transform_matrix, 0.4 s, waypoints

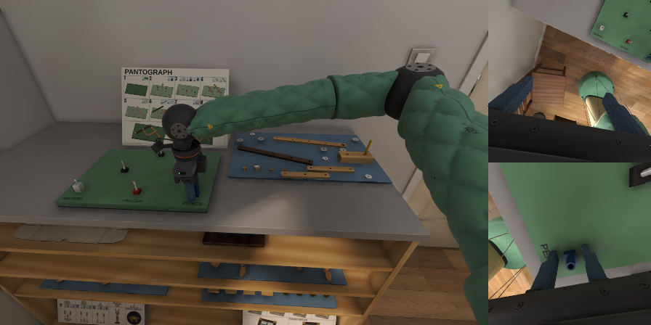R 645 81 33, 0 0 -100, 99 -17 0, 37. L 548 542 485, 0 0 -100, 0 -100 0, 110. Base. Head -6 34. Camera 149 -5 465, 82 -10 -57, -11 -99 0
right matrix: 0.168 0.986 -0.001 0.645 0.986 -0.168 -0.002 0.081 -0.003 0.000 -1.000 0.033; gripper: 0.037
left matrix: 1.000 0.000 -0.002 0.548 0.000 -1.000 -0.001 0.542 -0.002 0.001 -1.000 0.485; gripper: 0.110
base: 0.000 0.000 0.000
head: -0.112 0.594

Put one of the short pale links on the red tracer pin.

right matrix: 0.168 0.986 -0.001 0.647 0.986 -0.168 -0.001 0.073 -0.001 0.000 -1.000 0.076
left matrix: 1.000 0.000 -0.002 0.548 0.000 -1.000 -0.001 0.543 -0.002 0.001 -1.000 0.485
